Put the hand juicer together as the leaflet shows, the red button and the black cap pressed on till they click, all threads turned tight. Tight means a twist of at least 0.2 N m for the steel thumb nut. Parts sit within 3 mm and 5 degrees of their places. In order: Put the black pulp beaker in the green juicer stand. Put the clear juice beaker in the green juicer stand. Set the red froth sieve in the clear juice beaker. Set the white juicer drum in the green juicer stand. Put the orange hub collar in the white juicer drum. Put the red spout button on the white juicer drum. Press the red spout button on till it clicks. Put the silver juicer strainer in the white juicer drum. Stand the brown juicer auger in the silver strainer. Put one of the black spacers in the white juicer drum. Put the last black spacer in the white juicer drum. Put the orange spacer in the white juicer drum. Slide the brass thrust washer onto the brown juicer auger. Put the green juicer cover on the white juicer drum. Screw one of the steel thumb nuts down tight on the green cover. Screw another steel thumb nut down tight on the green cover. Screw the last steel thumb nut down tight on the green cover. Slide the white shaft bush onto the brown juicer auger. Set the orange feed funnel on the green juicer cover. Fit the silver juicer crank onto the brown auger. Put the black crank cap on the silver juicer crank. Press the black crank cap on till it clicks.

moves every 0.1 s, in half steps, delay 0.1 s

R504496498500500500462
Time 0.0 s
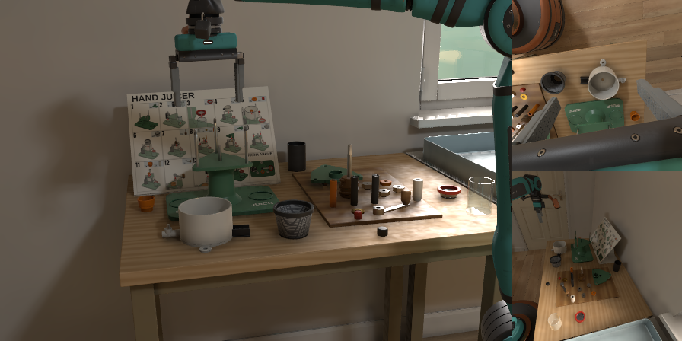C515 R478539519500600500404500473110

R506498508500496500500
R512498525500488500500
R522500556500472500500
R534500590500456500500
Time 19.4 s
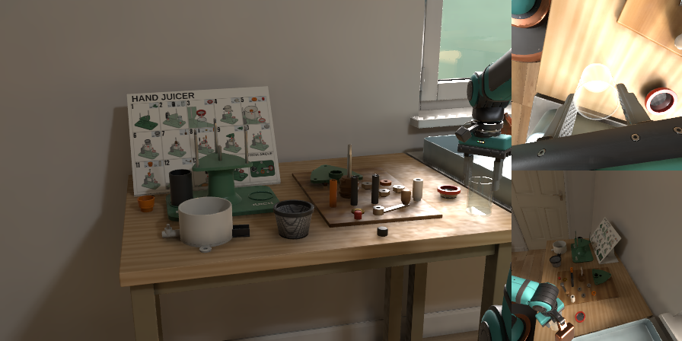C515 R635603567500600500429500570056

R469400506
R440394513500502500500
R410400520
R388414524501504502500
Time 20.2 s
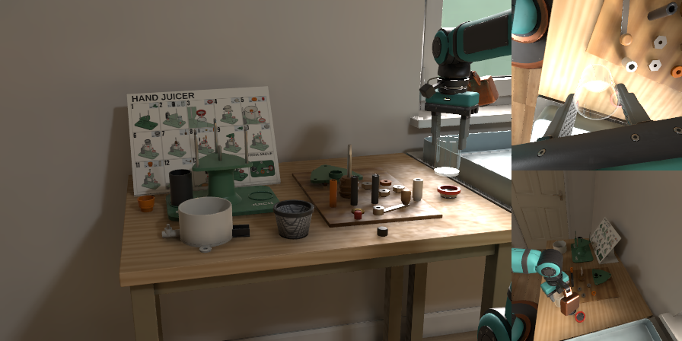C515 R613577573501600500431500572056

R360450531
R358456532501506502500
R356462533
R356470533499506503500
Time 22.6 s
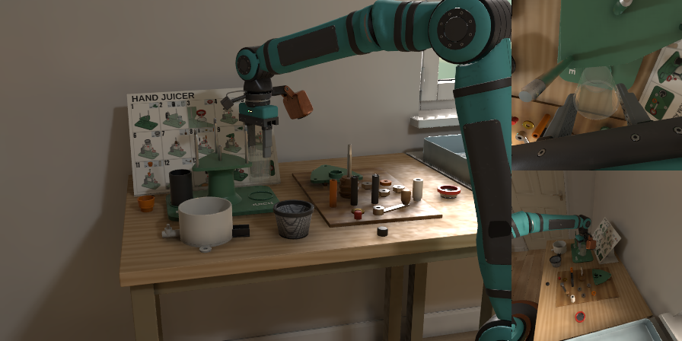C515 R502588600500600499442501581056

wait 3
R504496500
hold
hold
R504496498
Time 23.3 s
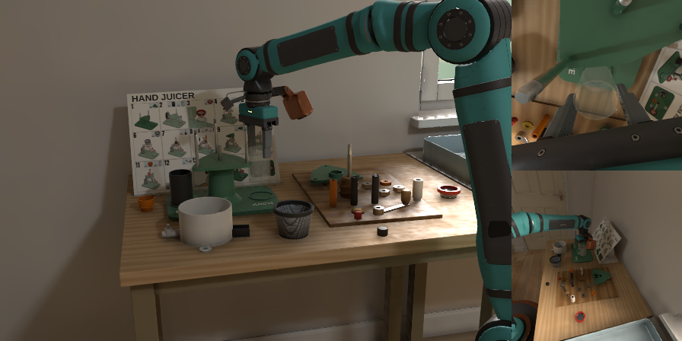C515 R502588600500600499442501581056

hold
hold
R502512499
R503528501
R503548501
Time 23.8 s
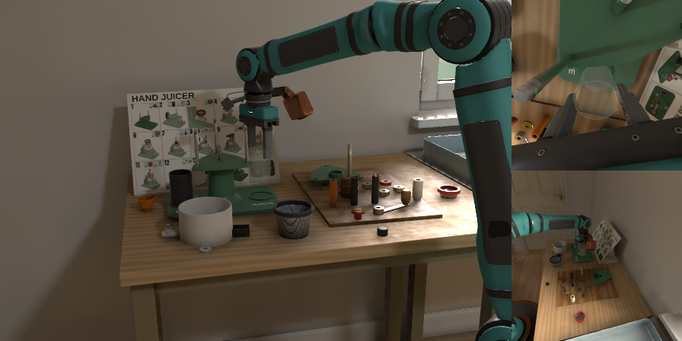C515 R502589600500600500442501581056

R504556500
R504550498
R504536498
R502520499
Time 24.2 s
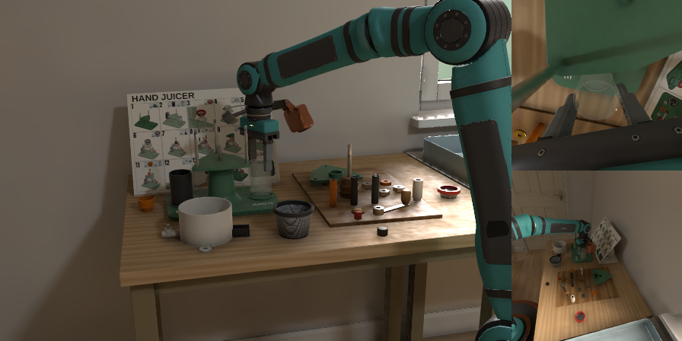C515 R502597600500600499442501581056

R502512499
hold
hold
R502500499501500502504
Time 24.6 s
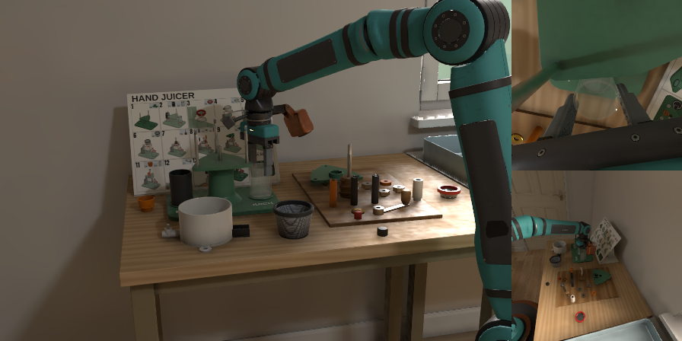C515 R502600600500600500442501581056

hold
hold
R502498499500500500500
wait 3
R502500499500500500511
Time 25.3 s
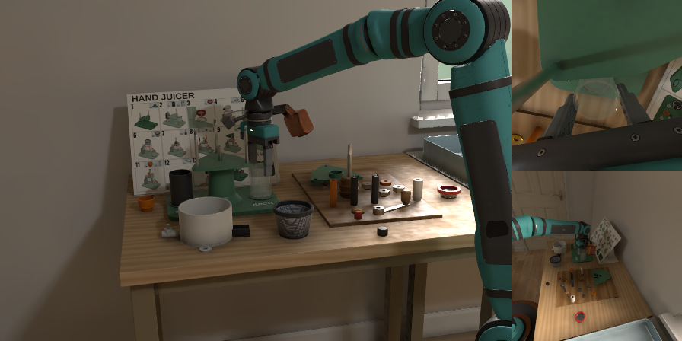C515 R502600600500600500442500581056

hold
hold
hold
R502486499
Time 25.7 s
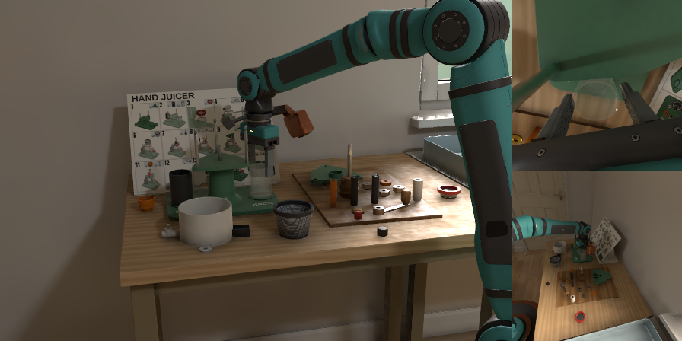C515 R502600600500600500442500581067

R502472499
R508444498
R521412497500496500500
R549396497500490500506
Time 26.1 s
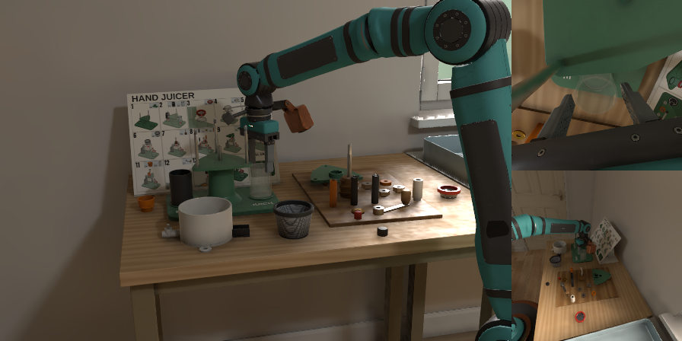C515 R503596600500600500442501581067

R583402498501480502500
R615422499500474500500
R634440498500468500500
R642456497500466500500
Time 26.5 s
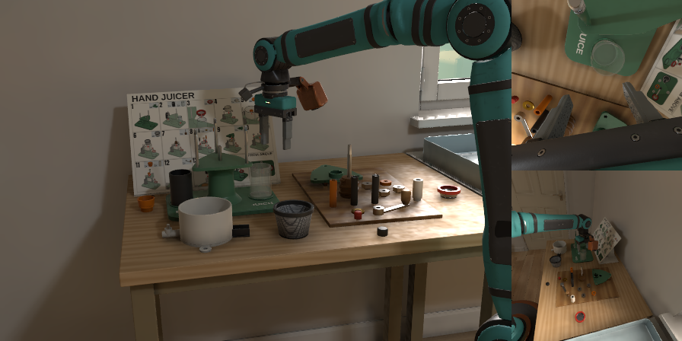C515 R515581600500600500433500575073

R647466497500466500500
R649474498500466500500
R651482497502464499500
R651490497502464499500
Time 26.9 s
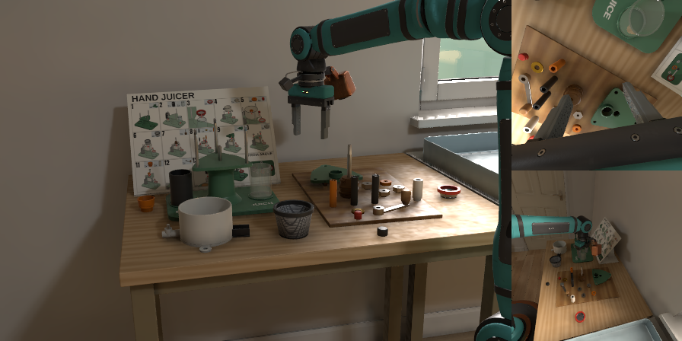C515 R541576600499600500419500559073

R651498497502464499500
R651506497499464498500
R651514497499464498500
R649522498501466497500
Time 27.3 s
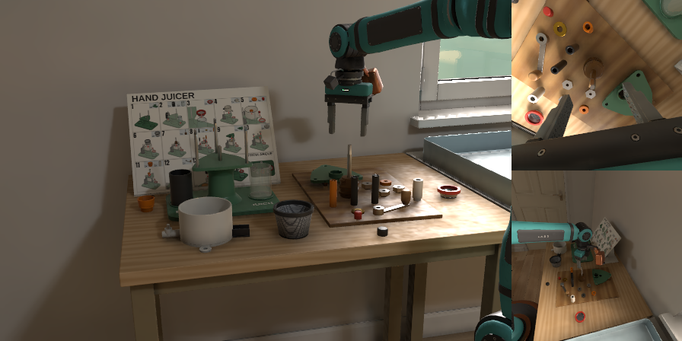C515 R565576600499600499409500541073

R648528499502466499500
R645536498502466499500
R645542498502466499500
R642550497501466497500
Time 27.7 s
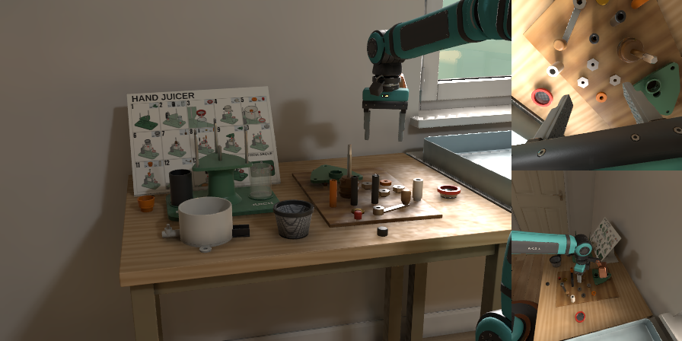C515 R588582599499600500403499523073

R641554498501468497500
R638562497499468498500
R634566498499468498500
R627576497502470499500
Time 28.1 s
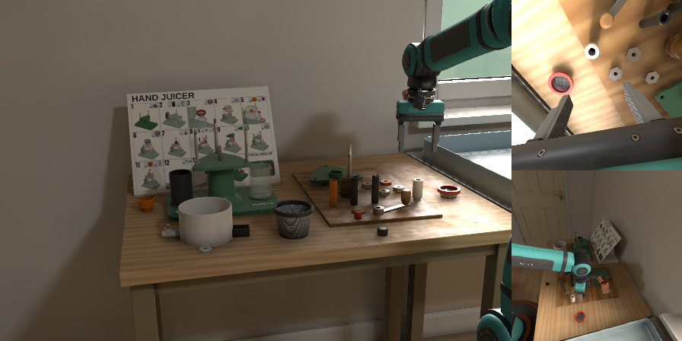C515 R607590599499600500400499507073

R615586499502472499500
R592586498502478499500
R559576499
R532554498
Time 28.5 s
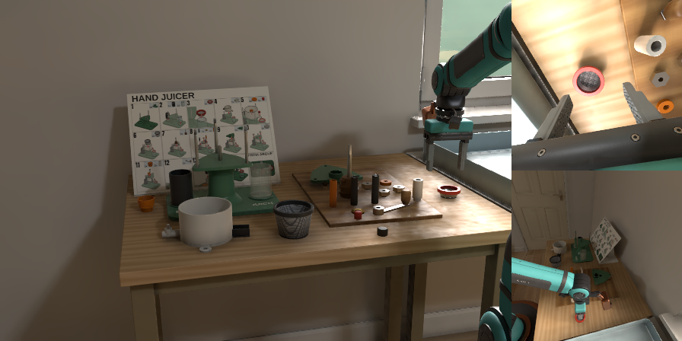C515 R626604599499600500400499492073

R513530498
hold
hold
hold
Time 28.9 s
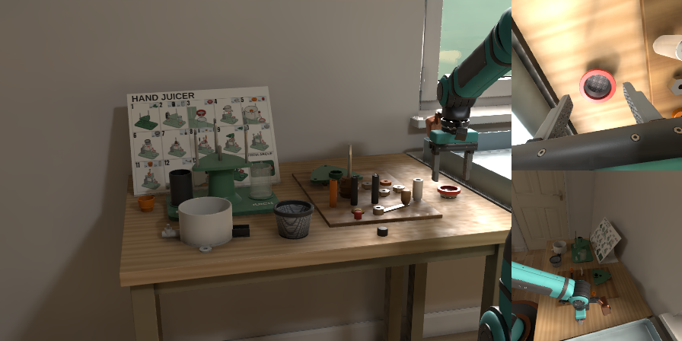C515 R628608599500600500400500491073

R499498498
hold
R499498498500498500500
R499502498
R499510498
R499520498
R499532498
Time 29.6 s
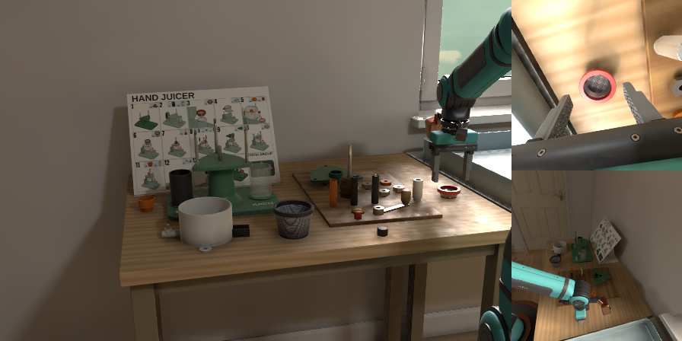C515 R627609599500600500400500490073

R499534498
R499530498
R499520498500498500500
hold
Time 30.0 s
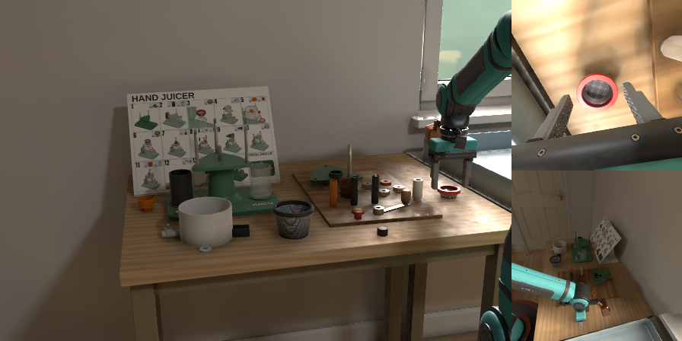C515 R627614599500600500400500490073

R499504498500500500477
hold
hold
hold
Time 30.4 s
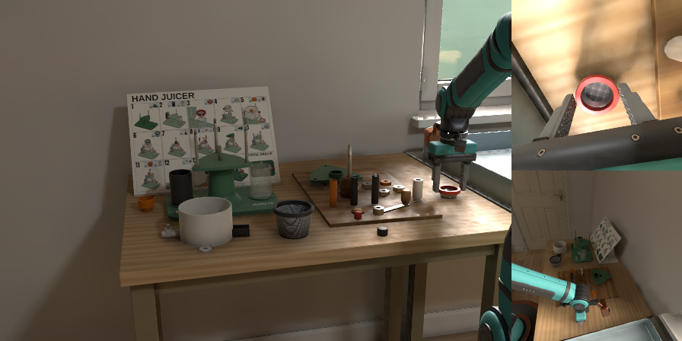C515 R627616599500600500401500490058

R499488498
R499474498
R490446498500496500500
R475414499500490500500
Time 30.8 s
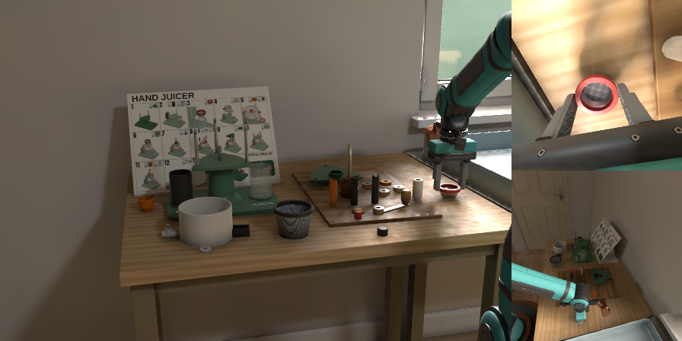C515 R627614599500600500400500490058

R451396499500480500500
R422394499500470500500
R397402498500462500500
R384410497500456500500
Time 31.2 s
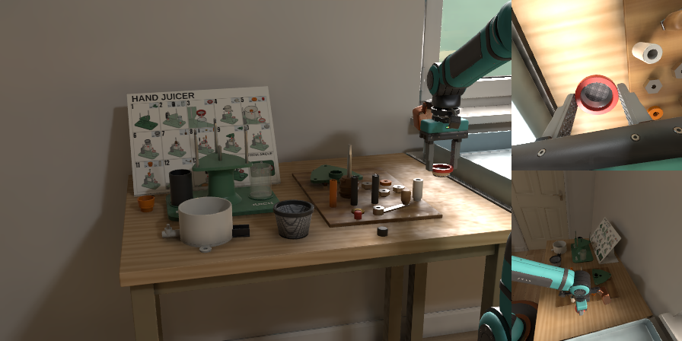C515 R619599599500600500402500479058

R376416499500454500500
R373422498501452502500
R369426498499450503500
R366432497499448503500
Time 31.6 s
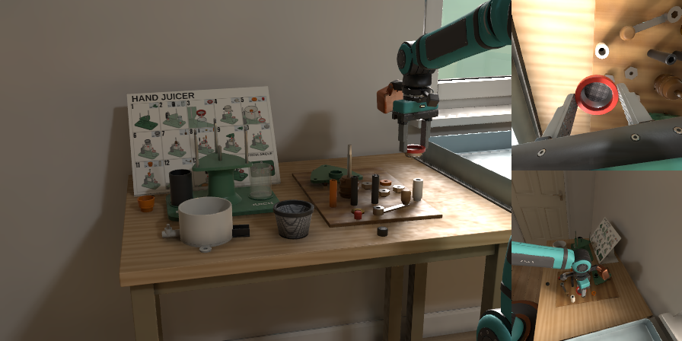C515 R600586599501600500411501455058

R362438499498448501500
R360444500500448500500
R358450499501448502500
R358456499499446503500
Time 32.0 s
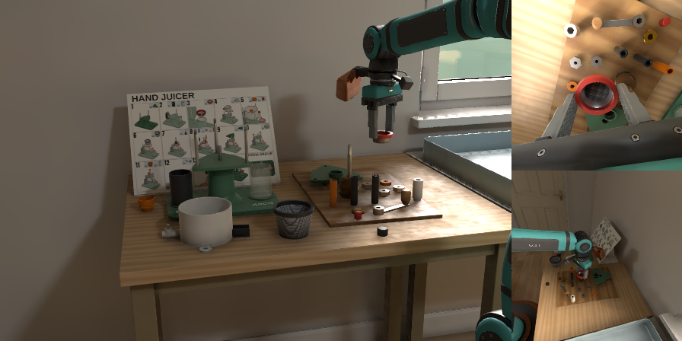C515 R578576600501600500427501432058

R355466498499444503500
R353474499498444501500
R352484499498444501500
R351492498499444503500
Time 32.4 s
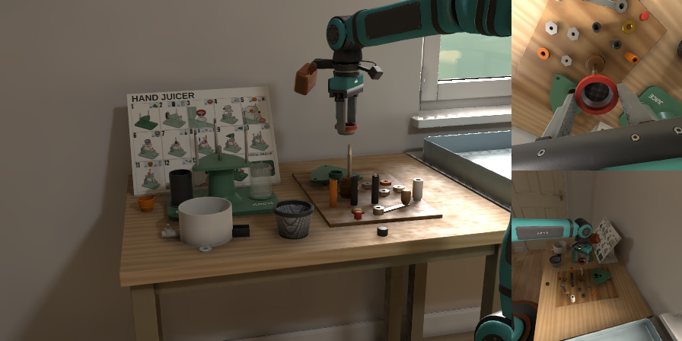C515 R555571599501600500451501413058

R349500498499444503500
R351508498501444502500
R352518499501444502500
R354526500501444502500
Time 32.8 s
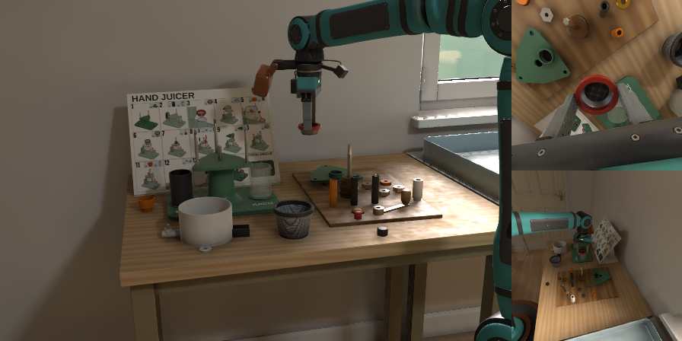C515 R532570599501600500480500402058

R359536500499446503500
R365550500498448501500
R389556499498458501500
R427556499500472500500
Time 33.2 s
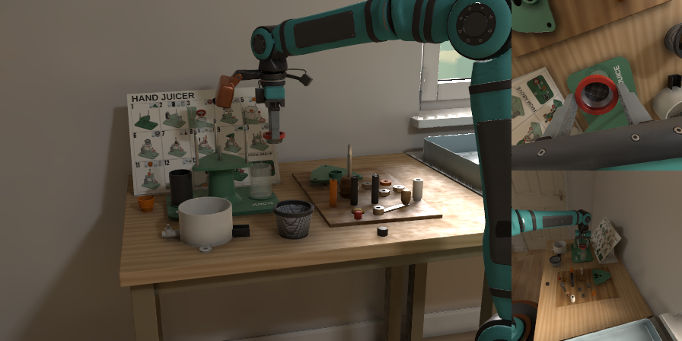C515 R509577600501600500509500400058

R462544498501484502500
hold
hold
R500502500
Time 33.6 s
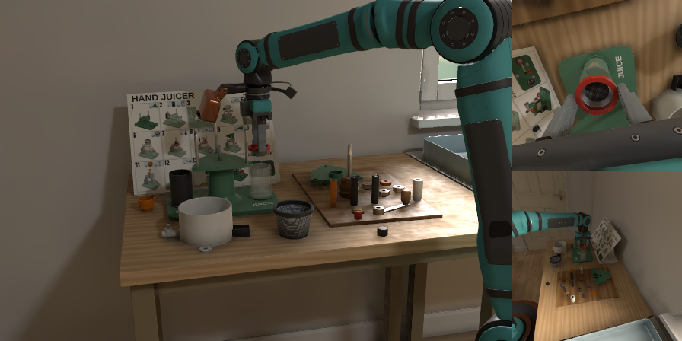C515 R502584599500600500519500402058

hold
hold
R503510501
R504526500
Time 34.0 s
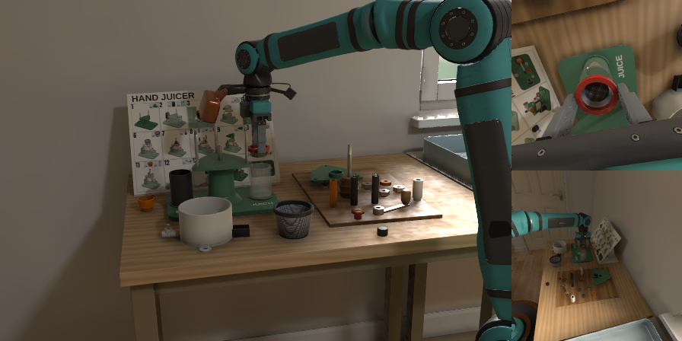C515 R502584600500600500519500402058

R504544500
R504556500
R503550501
R502536499
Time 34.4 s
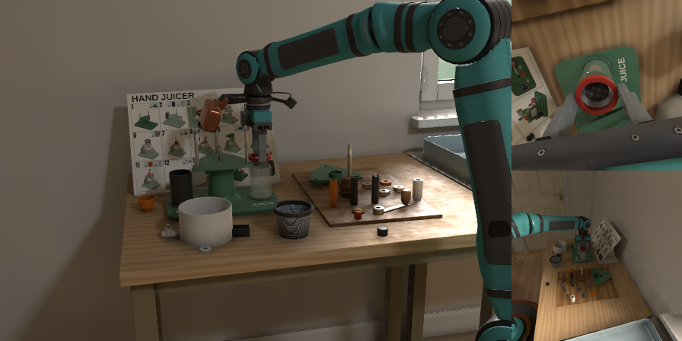C515 R502591600500600500519500402058

R502518499
hold
R502500499
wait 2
R502500499500500500510
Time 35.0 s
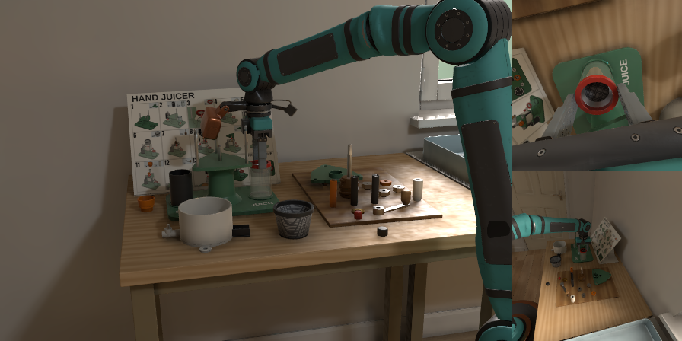C515 R502595600500600500519500402058

hold
hold
hold
R504488498
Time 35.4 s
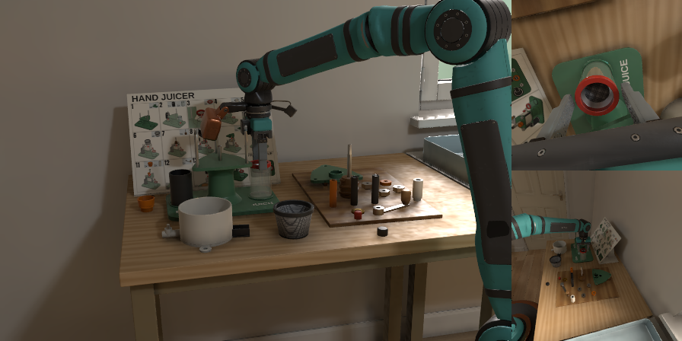C515 R502595600500600500519500402068

R502474499
R502446499
R501412497
R499386494
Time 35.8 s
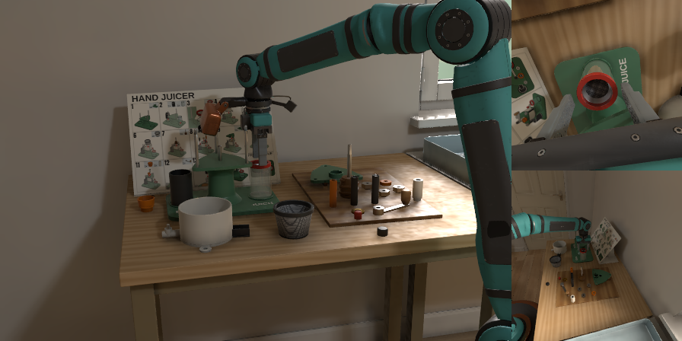C515 R502589600500600500519500402068

R496368486
R485368469500498500510
R475376448500496500500
R461398423500494500500
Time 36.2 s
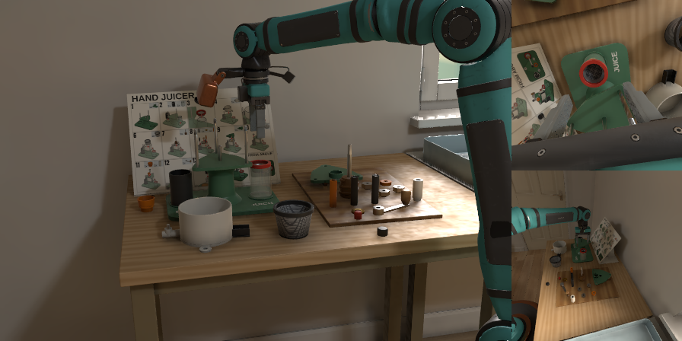C515 R501571597500600500519500402078

R449426402500492500500
R440460387500490500500
R435490380500490500500
R436518380500490500500
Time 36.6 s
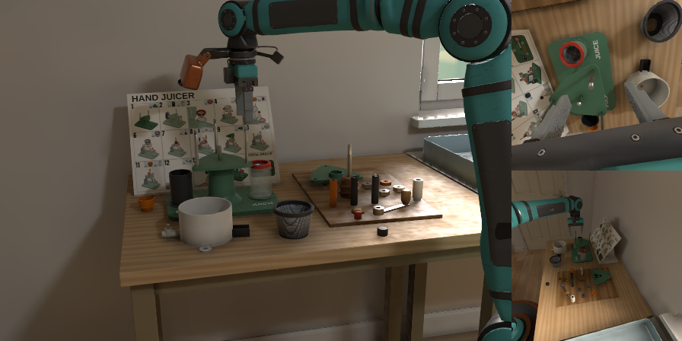C515 R492560582500600500524500403078

R438542383498490501500
R443562390498490501500
R444576396498490501500
R449586400499492503500
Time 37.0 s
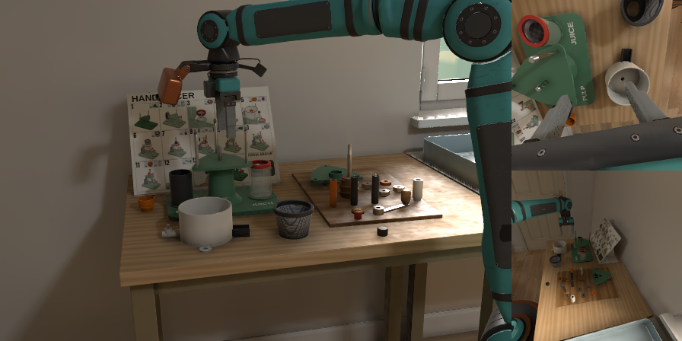C515 R482567564501600500529500404078

R451594406499492503500
R455600415499494503500
R460604424500494500500
R470596441500494500500
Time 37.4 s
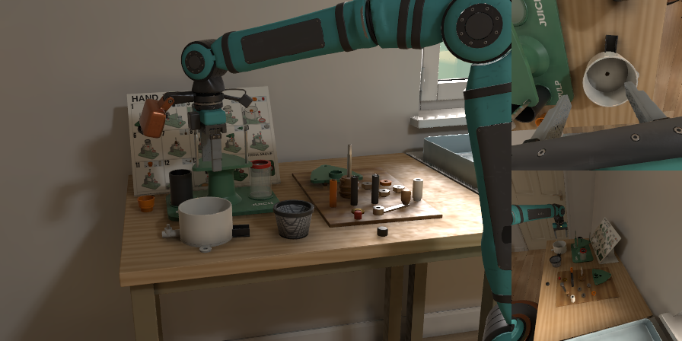C515 R474582550500600500533500406078

R481578460
R492552479
R498528490
hold
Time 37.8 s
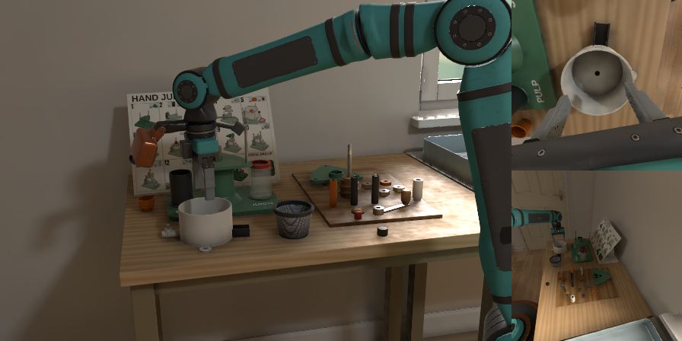C515 R471595544501600500535500406078

hold
hold
hold
R504508498
R504520500
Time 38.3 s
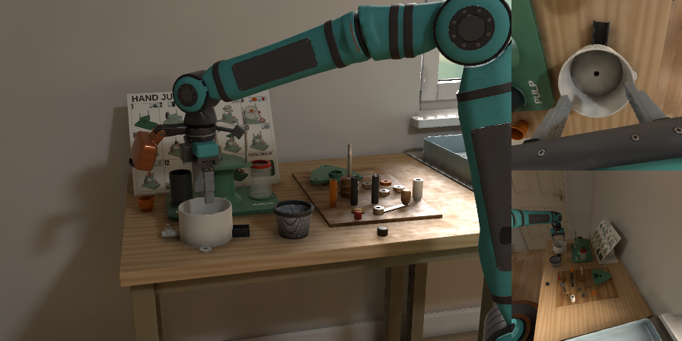C515 R471596544500600500535500406078

R504538500
R503548501
R502546499
R504534498
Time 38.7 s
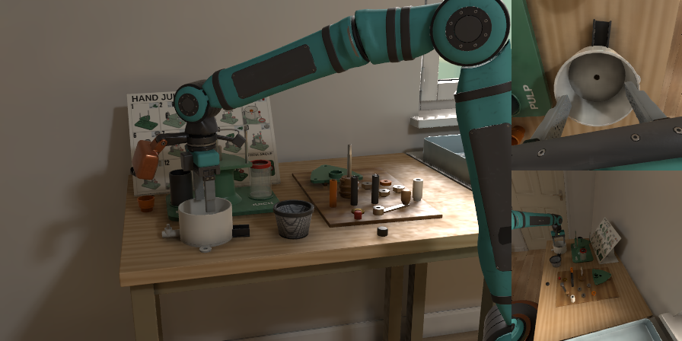C515 R471602544500600500535500406078

R502518499
R504506498500500500518
hold
hold
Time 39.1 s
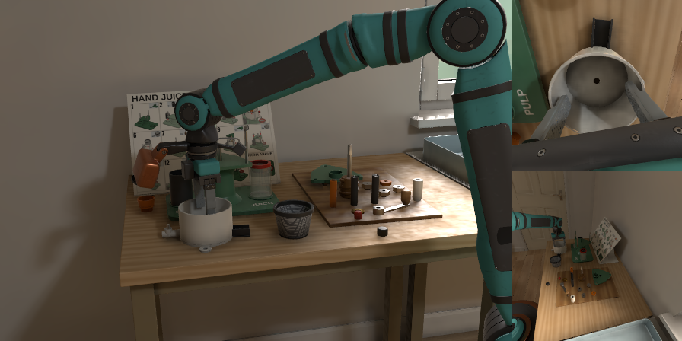C515 R471606544500600500535500406092

R502498499
R502496499
R502482499
R502462499
R502426499501502502500
R503392501501504502500
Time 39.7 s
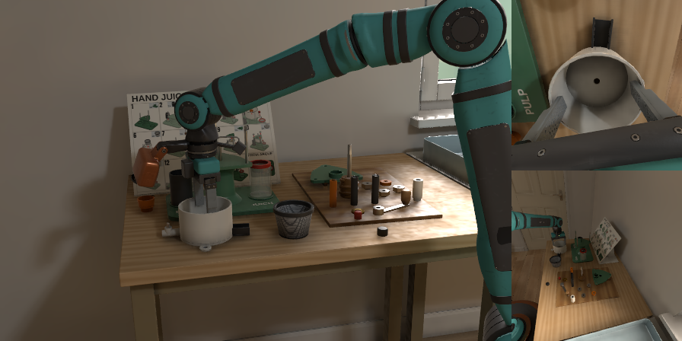C515 R471603544501600500535500406092

R503368505501512502500
R503358512500522500500
R504356522500540500500
R506356532500556500500
